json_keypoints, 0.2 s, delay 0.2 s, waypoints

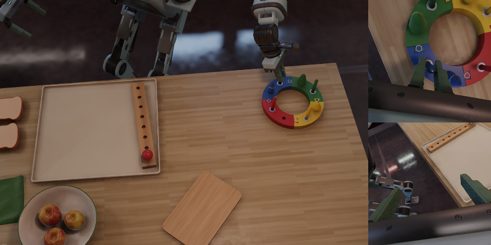R 441 -169 243, -11 82 -56, 99 15 2, 110. L 162 702 65, 2 42 -91, 100 -3 0, 16. Base. Camera 1291 867 1464, -48 -25 -84, -43 90 -2
{"right": {"points": [454.2, -267.9, 310.1, 376.3, -179.1, 241.7, 504.8, -159.6, 244.3]}, "left": {"points": [160.2, 651.4, 173.3, 180.2, 701.5, 64.6, 143.8, 702.7, 64.5]}, "base": [0.0, 0.0, 0.000]}

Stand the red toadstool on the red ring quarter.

{"right": {"points": [454.1, -267.7, 310.4, 376.2, -178.9, 242.0, 504.7, -159.4, 244.6]}, "left": {"points": [159.9, 651.9, 177.3, 184.4, 701.6, 68.5, 139.4, 703.3, 68.5]}, "base": [0.3, 0.1, 0.000]}
